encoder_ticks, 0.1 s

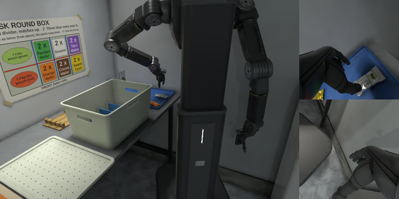R joints -42 6 5 50 -23 18 26, -40 -270 572, -21 0 -98, 98 0 -21, 81, tips 13 -10 103, 18 89 104, 3 90 105, -11 90 102, -24 88 86. L joints 47 53 -102 112 3 -41 72, 382 152 821, 0 0 -100, -88 48 0, 34, tips 13 -7 104, 13 -71 105, 5 -36 62, -8 -34 56, -17 -33 50. Torso joints 841. Base. Camera -981 261 1317, 91 -1 -41, -3 -100 -3
1569,2114,2105,2621,1783,2252,2341,81,13,-10,103,18,89,104,3,90,105,-11,90,102,-24,88,86,2587,2655,885,3324,2079,1581,2871,34,13,-7,104,13,-71,105,5,-36,62,-8,-34,56,-17,-33,50,841,0,0,2048

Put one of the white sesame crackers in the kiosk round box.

1569,2114,2105,2622,1783,2251,2341,81,13,-10,103,18,89,104,3,90,105,-11,90,102,-24,88,86,2542,2621,896,3249,2031,1618,2897,34,13,-7,104,13,-71,105,5,-36,62,-8,-34,56,-17,-33,50,841,0,0,2048
